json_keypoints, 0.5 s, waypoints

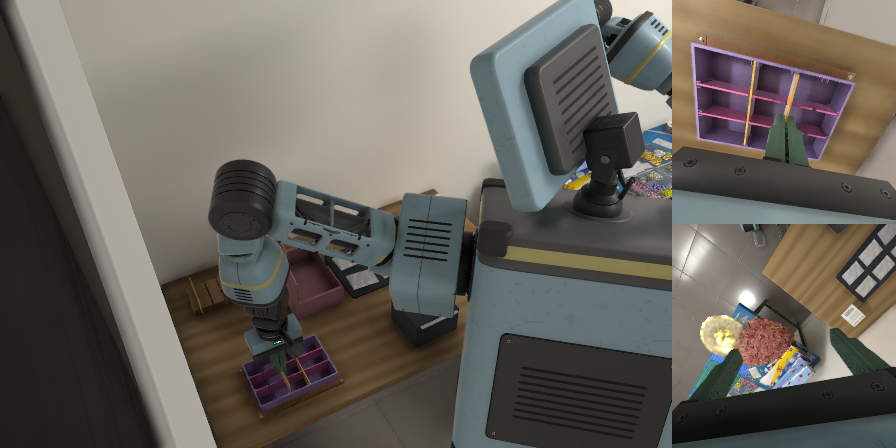R 485 10 456, 0 0 -100, 0 100 0, 110. L 2 550 55, 0 0 -100, -65 76 0, 1. Base. Camera -695 190 1075, 74 22 -63, 25 -97 -5
{"right": {"points": [485.2, 10.0, 576.5, 485.1, -55.0, 456.4, 484.9, 75.0, 456.5]}, "left": {"points": [1.7, 550.4, 174.7, -5.3, 558.0, 54.7, 8.4, 542.0, 54.7]}, "base": [0.0, 0.0, 0.000]}

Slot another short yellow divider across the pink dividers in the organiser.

{"right": {"points": [484.9, 9.2, 576.6, 485.1, -55.7, 456.6, 485.1, 74.3, 456.7]}, "left": {"points": [1.6, 549.9, 162.3, -5.0, 557.8, 42.3, 7.9, 542.5, 42.3]}, "base": [-0.2, -0.4, 0.000]}
